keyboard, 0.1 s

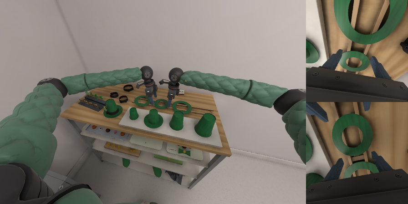R 119 475 570, -8 100 2, 25 0 97, 80. L 9 475 598, 25 97 -6, 25 0 97, 80. Base. Head 14 39. Camera 520, 0 64 77, 100 0 0

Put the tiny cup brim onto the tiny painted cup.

R> f6 L> a1 f6
